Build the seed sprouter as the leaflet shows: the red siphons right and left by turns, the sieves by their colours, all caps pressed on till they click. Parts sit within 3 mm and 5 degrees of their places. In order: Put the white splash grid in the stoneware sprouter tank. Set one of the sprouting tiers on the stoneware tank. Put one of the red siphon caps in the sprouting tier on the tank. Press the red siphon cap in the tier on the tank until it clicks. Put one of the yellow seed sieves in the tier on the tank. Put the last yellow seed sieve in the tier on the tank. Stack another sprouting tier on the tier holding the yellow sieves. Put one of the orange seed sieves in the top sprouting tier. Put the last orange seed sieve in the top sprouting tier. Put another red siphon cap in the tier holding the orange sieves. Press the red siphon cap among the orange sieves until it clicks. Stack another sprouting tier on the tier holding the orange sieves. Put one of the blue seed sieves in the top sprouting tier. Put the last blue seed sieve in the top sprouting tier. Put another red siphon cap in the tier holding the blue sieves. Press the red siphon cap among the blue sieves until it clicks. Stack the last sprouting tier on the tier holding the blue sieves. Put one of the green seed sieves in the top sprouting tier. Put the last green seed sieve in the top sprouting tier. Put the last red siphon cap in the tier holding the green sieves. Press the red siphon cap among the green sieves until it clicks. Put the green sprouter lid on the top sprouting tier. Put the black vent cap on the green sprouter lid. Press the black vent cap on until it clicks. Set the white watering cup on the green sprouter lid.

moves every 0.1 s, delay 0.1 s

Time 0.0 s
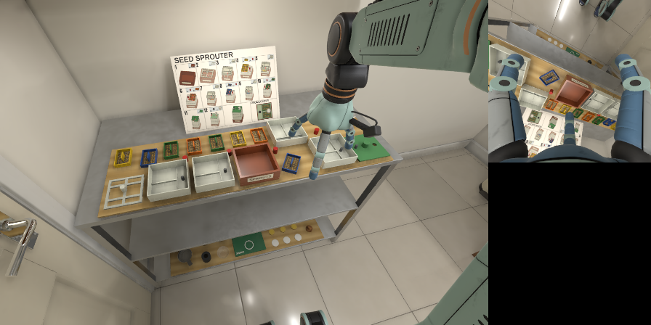C549 R546597344499600500402499481142t500418647i571541647m429541647e549509261 E489549

hold
E497490
E490469
E482447
E480440
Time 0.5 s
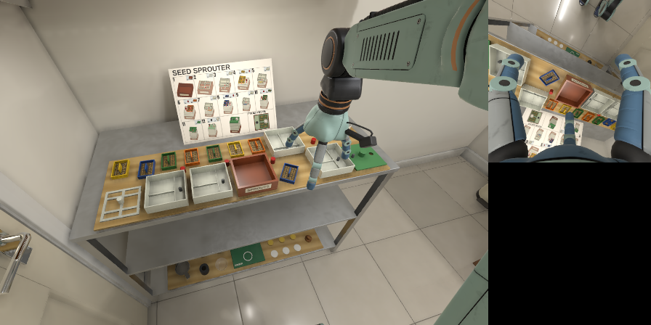C545 R543599345499600500402499479142t500418647i571541647m429541647e549510262 E488545

E485455
hold
hold
hold
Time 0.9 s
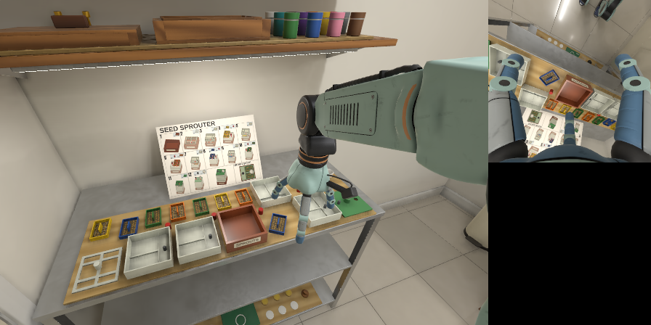C535 R536603345499600500404499473142t500418647i571541647m429541647e546514263 E484534

hold
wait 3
B502503500
B507508501
B512514501
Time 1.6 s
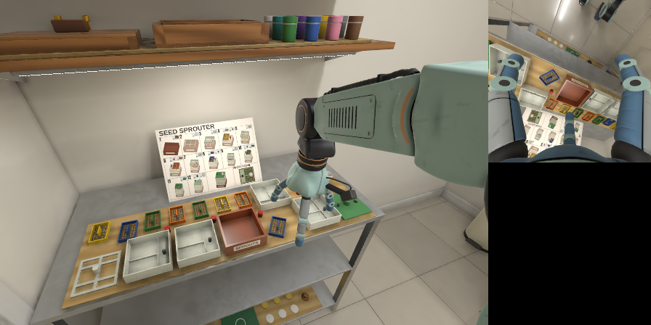C534 R535603345499600500404499473142t500418647i571541647m429541647e546515263 E484534

B517520501
B522526502
B525530503
B526532503
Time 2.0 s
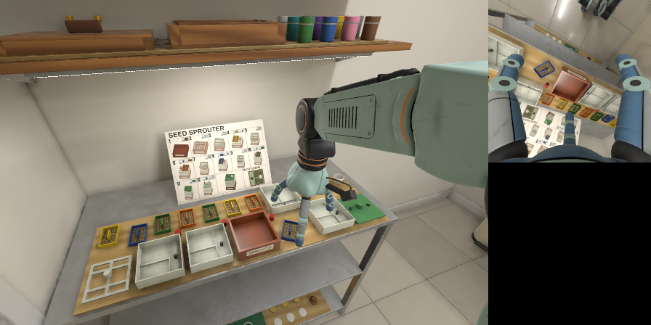C534 R535603345499600500404499473142t500418647i571541647m429541647e548515262 E484534

B528534502
B529536502
B529535503
B528533503
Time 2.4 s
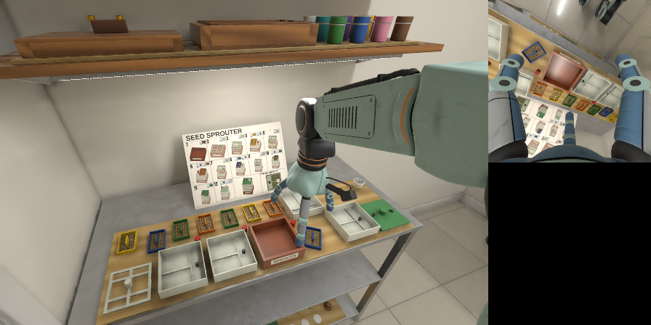C534 R536603345499600500404499473142t500418647i571541647m429541647e549515262 E484534

B525530502
B521526502
B517521502
B513515501
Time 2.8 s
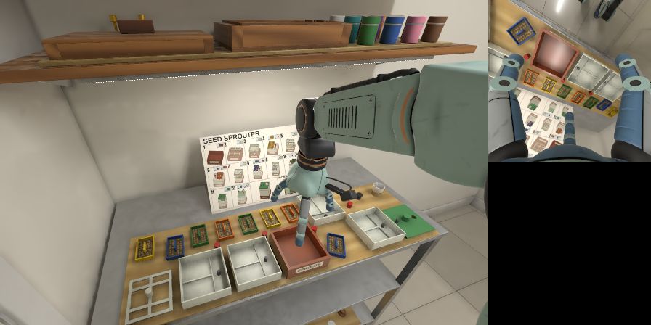C534 R536603345500600500404499473142t500418647i571541647m429541647e548514262 E484534

B508509500
hold
hold
hold
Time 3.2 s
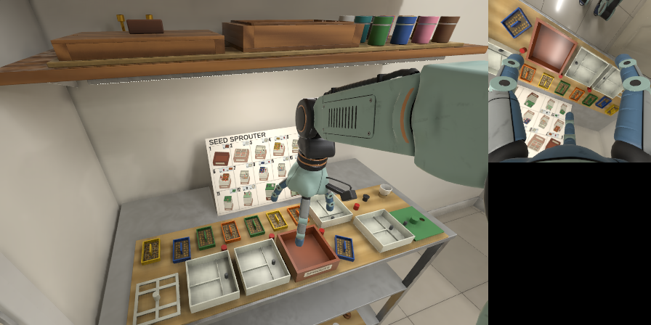C535 R536603345500600500404499473142t500418647i571541647m429541647e547514263 E484534

hold
hold
hold
hold
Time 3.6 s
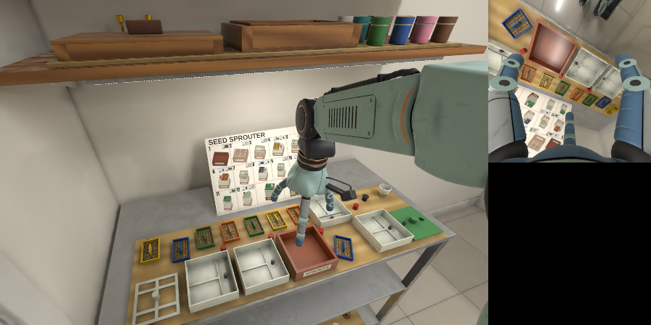C534 R536603345499600500404499473142t500418647i571541647m429541647e546514263 E484534

R494502498t500507500i494497500m506497500
R487505497t500512500i490494500m510494500
R479509495t500511500i490494500m510494500
R474511494t500509499i491495499m509495499
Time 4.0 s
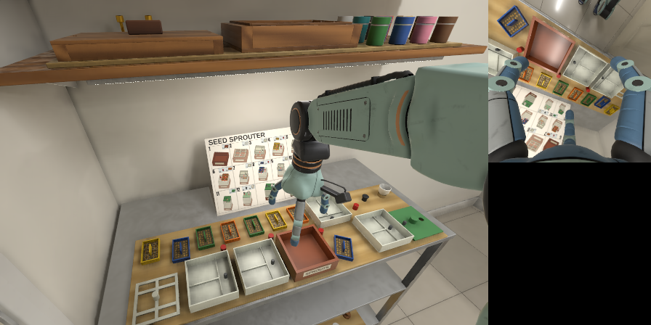C534 R532604344500600500404499473129t500427647i563536647m437536647e546515263 E484534

R472512494t500506500i491495500m509495500
R471512493t500505500i490495500m510495500
R471512493t500505500i490494500m510494500
R472512493t500507500i490494500m510494500
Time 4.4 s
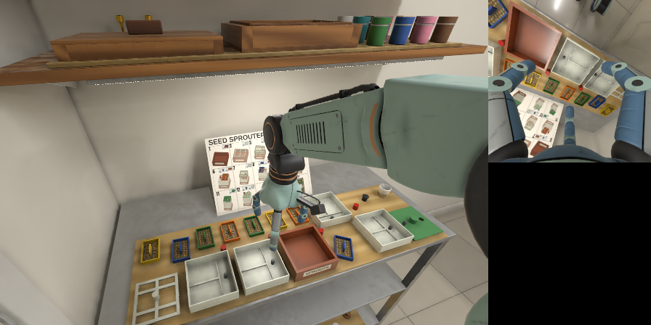C534 R519609341500600500404500473107t500436647i552530647m448530647e544515264 E484534

R472512493t500508500i490494500m510494500
R472511494t500508500i490494500m510494500
R471512493t500508500i490494500m510494500
R471512493t500508500i490494500m510494500
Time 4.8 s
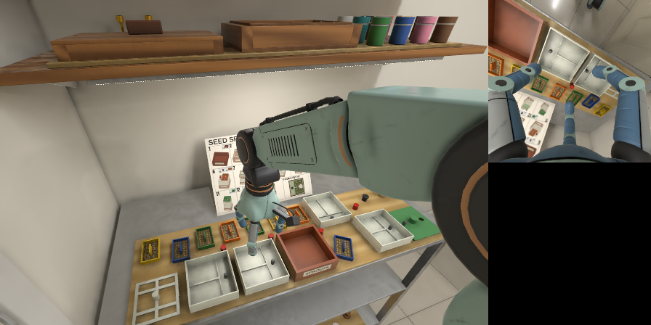C534 R507615338500600500404500473082t500445647i540523647m460523647e542516267 E484534

R472511493t500509500i489494500m511494500
R472512494t500511500i489494500m511494500
R472512494t500512500i489494500m511494500
R471512493500499501500t500512500i494496500m506496500
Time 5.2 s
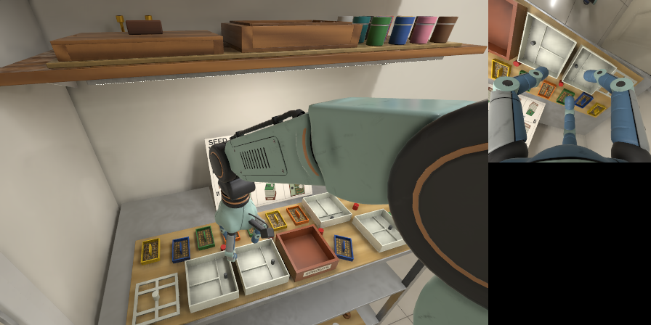C534 R495620336500600500404500473055t500457647i528516647m472516647e538518270 E484534

R471512493t500512500i495497500m505497500
R471512493t500513500i496498500m504498500
R472512493500500500500t500503499i495497498m505497498
R471512493t500513495i481489491m519489491
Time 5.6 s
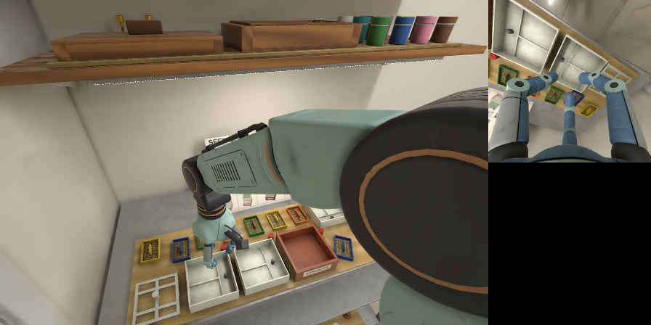C534 R482625332500600500404500472035t500472647i521512647m479512647e532520274 E484534

R471512493t500505499i494497498m506497498
R471512493t500514495i487492493m513492493
R472511494t500498502i510505504m490505504
R471512493
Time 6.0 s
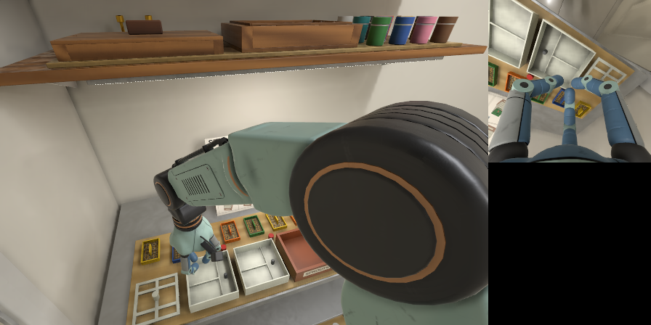C534 R469630329500600500404500472008t500483643i508505641m492505641e525524277 E484534

R472512493
R472512493i505503502m495503502
R472512493t500499501
R472511494
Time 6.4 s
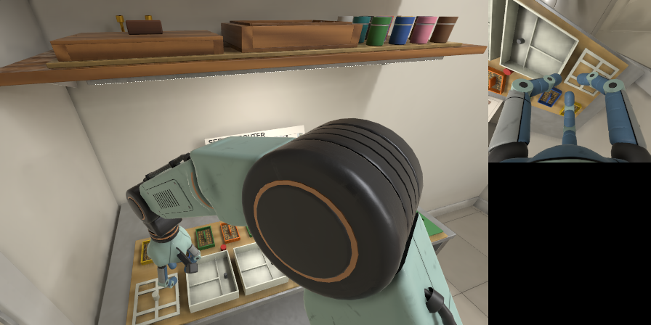C534 R457635327500600500404500472029t500477646i520511646m480511646e517528280 E484534

R471512493
R472512493
R478509495501499500500
R484506496
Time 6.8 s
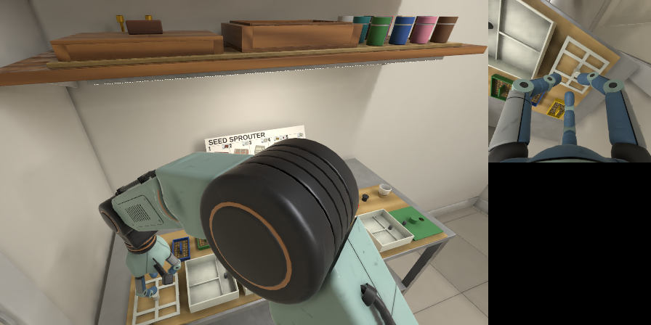C534 R446640324501600500404500472030t500477647i520511646m480511646e508534282 E484534

R491503498500500501500
hold
hold
hold
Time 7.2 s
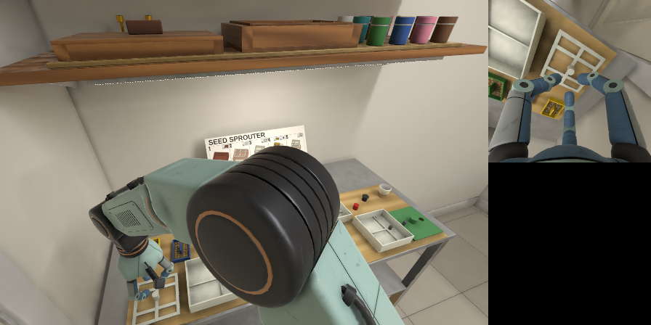C534 R442642323500600500404500471030t500477647i520511646m480511646e505536282 E484534

hold
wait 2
R499505499
R499511498
R499519498500499500500
